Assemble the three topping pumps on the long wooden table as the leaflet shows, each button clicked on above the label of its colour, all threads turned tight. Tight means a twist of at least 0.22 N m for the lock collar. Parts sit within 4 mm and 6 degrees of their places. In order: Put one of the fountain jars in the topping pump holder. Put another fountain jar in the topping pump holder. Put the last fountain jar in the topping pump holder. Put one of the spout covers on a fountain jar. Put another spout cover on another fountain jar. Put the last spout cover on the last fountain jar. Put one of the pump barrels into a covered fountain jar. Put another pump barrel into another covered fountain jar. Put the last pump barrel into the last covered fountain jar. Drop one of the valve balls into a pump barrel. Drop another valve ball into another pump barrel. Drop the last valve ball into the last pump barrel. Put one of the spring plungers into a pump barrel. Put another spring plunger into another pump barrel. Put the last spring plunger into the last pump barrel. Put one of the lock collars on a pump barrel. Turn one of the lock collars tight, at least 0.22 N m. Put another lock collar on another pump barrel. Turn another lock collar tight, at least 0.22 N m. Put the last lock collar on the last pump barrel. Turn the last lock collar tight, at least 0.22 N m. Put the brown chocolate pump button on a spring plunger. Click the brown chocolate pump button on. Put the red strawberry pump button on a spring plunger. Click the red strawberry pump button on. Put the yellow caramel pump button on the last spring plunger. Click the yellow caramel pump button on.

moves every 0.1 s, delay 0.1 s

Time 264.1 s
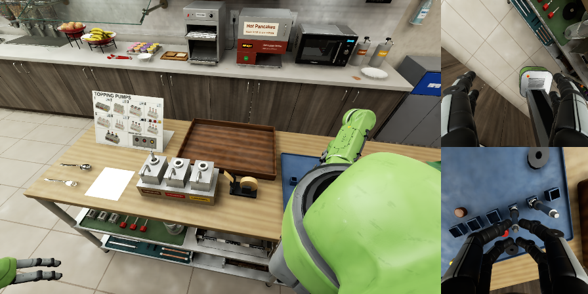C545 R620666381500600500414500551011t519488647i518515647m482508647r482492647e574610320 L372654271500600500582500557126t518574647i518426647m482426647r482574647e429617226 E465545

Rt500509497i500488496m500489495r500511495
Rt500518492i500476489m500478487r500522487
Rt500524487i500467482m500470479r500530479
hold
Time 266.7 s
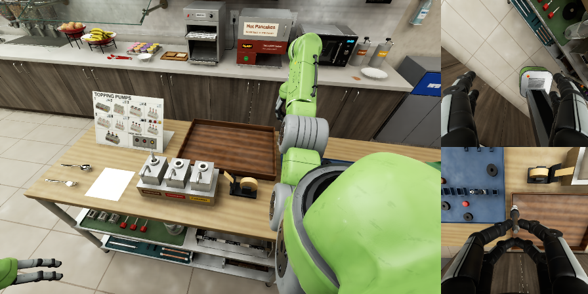C545 R558616405500600500400500510005t519491646i518513646m482505645r482495645e544578333 L372655271500600500582500557126t518574647i518426647m482426647r482574647e429618225 E465545

R435498503500487500500
R435498500500488500500
R434499497500488500500
R434499495500488501500
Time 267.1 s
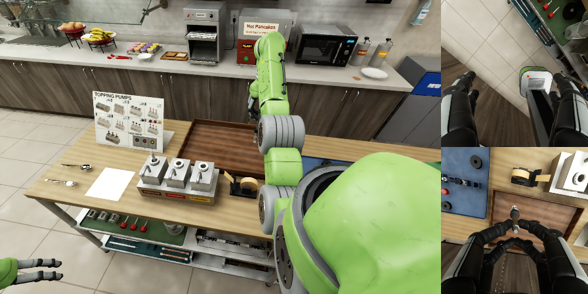C545 R532616407501600500400501492005t519491646i518513646m482505645r482495645e531578334 L372655271500600500582500557126t518574647i518426647m482426647r482574647e430618225 E465545

R435498492500487501500
R435498488500487501500
R436498485500488501500
R437499483500488501500
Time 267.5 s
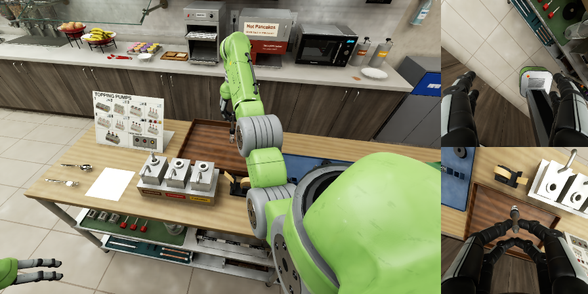C545 R505616404500600500403500474005t519491646i518513646m482505645r482495645e518578332 L372655271500600500582500557126t518574647i518426647m482426647r482574647e430618225 E465545

R437498481501488500500
R438499478501487500500
R439499476500487501500
R440499474499488501500
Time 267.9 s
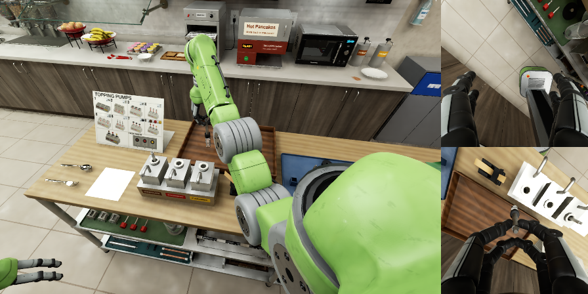C545 R479616397501600501410501457005t519491646i518513646m482505645r482495645e505579328 L372655271500600500582500557126t518574647i518426647m482426647r482574647e430618225 E465545

R443501474500489501500
R448506475500489500500
R460511481500491500500
R478516489500495501500
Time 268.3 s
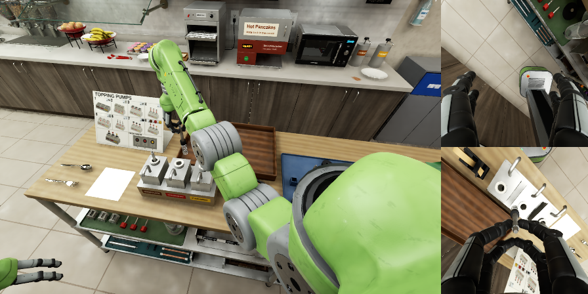C545 R456617387501600500418501443005t519491646i518513646m482505645r482495645e494580325 L372655271500600500582500557126t518574647i518426647m482426647r482574647e430618226 E465545

R493517495
R501513498
R502506499
hold
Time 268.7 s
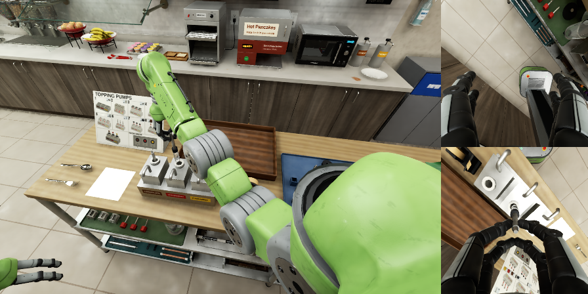C545 R452623385500600500419500441005t519491646i518513646m482505645r482495645e493585324 L372655270500600500582500557126t518574647i518426647m482426647r482574647e430618225 E465545

hold
hold
hold
hold
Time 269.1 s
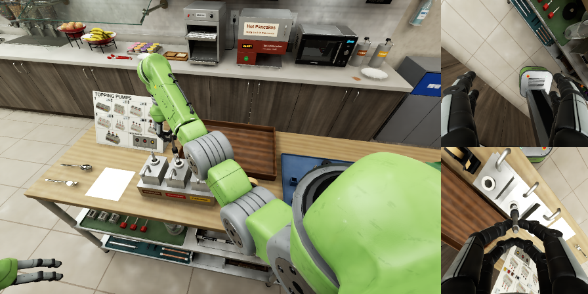C545 R452624385500600500419500441005t519491646i518513646m482505645r482495645e494586324 L372655271500600500582500557126t518574647i518426647m482426647r482574647e430618226 E465545

R502499499
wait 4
R502499499
R503499499
hold
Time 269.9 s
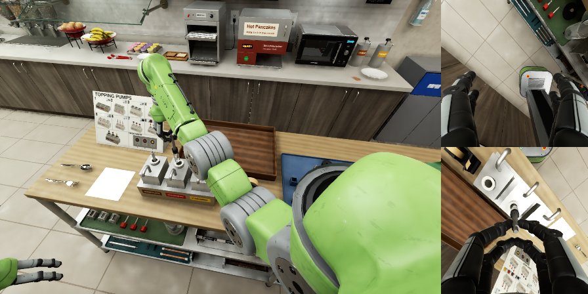C545 R452624386500600500419500441005t519491646i518513646m482505645r482495645e494586324 L372655271500600500582500557126t518574647i518426647m482426647r482574647e430618225 E465545

hold
hold
R502505499
R504511499499500501500
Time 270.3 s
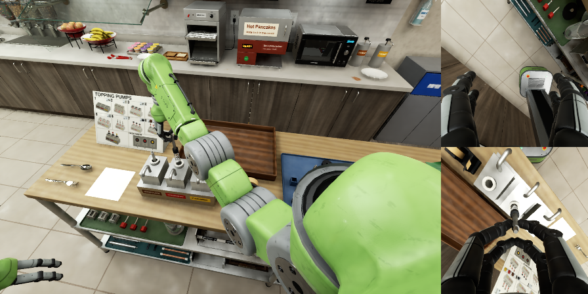C545 R453625386500600500419500441005t519491646i518513646m482505645r482495645e494586324 L372655271500600500582500557126t518574647i518426647m482426647r482574647e430618225 E465545

R504516499
R502517499
R501525499
R501531499
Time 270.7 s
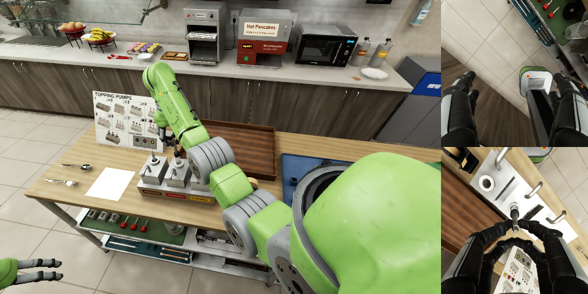C545 R453633386499600499419499441005t519491646i518513646m482505645r482495645e495593324 L372655271500600500582500557126t518574647i518426647m482426647r482574647e430618225 E465545

R501534498
R501534498
R501529498
R501523499
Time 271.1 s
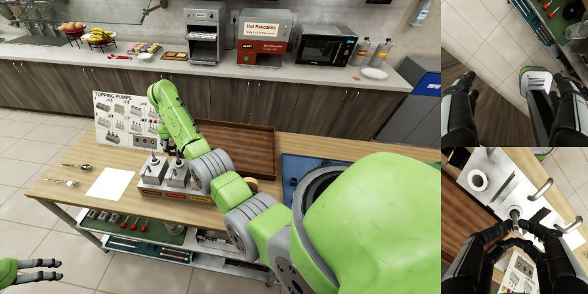C545 R453647386499600499419499441005t519491646i518513646m482505645r482495645e495602323 L372655271500600500582500557126t518574647i518426647m482426647r482574647e430618225 E465545

R501515499
R501507499
R501502498
hold
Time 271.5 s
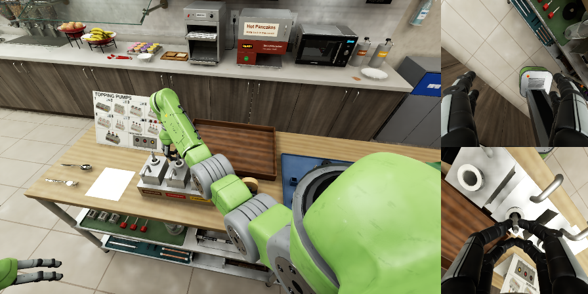C545 R453651386499600499419499441005t519491646i518513646m482505645r482495645e496605323 L372655270500600500582500557126t518574647i518426647m482426647r482574647e430618225 E465545

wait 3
R502499499t500512495i500482493m500484492r500516492
Rt500501500i500499500m500499500r500501500 L501499499
Rt500499500i500501500m500501500r500499500
Rt500499500i500501500m500501500r500499500
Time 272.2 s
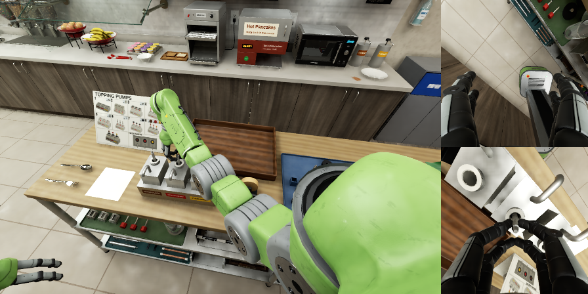C545 R453651386499600499419499441009t519489647i518515647m482507646r482493646e496605323 L372655271500600500582500557126t518574647i518426647m482426647r482574647e430618226 E465545

Rt500498499i500501499m500501499r500499499
Rt500498499i500502499m500502499r500498499
Rt500492500i500508500m500510500r500490500
R501499499t500494501
Ri500504501m500508501r500492501
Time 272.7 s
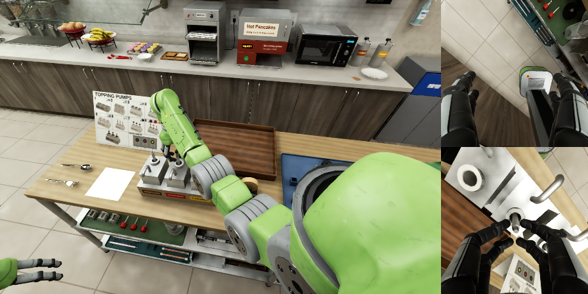C545 R453651386499600499419499441022t519483647i518521646m482514646r482486646e496605323 L372655271500600500582500557126t518574647i518426647m482426647r482574647e430618225 E465545

Rt500499500i500499500m500504501r500496501
R501491499i500497500
R501478499i500497500
R501469499m500501500r500499500
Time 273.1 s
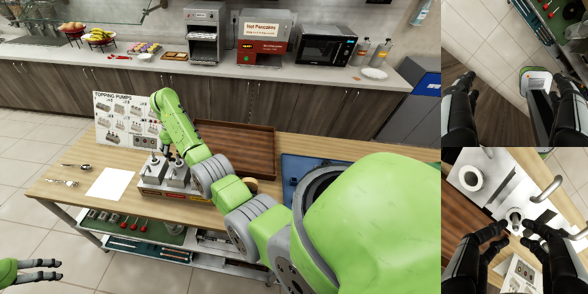C545 R453647386499600499419499441022t519482647i518519647m482518647r482482647e495603323 L372655270500600500582500557126t518574647i518426647m482426647r482574647e430618225 E465545

R501470498
R501476498
R501484499
R501491499500500500500
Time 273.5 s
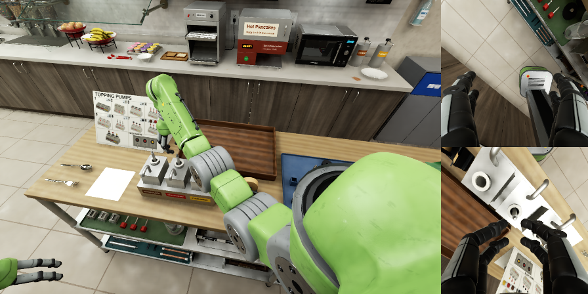C545 R453638386499600499419499441021t519482647i518519647m482518647r482482647e495597324 L372655271500600500582500557126t518574647i518426647m482426647r482574647e430618226 E465545

hold
hold
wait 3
B498498500
B493494500
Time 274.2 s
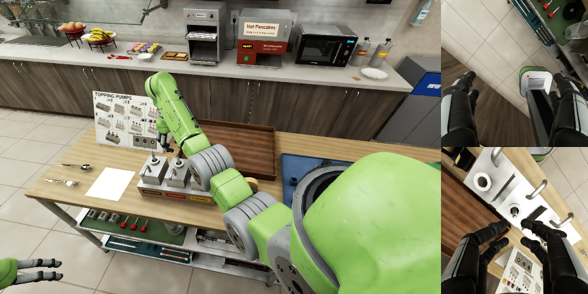C545 R453637386499600499419499441021t519482647i518519647m482518647r482482647e495596324 L372655271500600500582500557126t518574647i518426647m482426647r482574647e430618225 E465545

B487487500
R505498498 B480480500
B473473500
B466468500
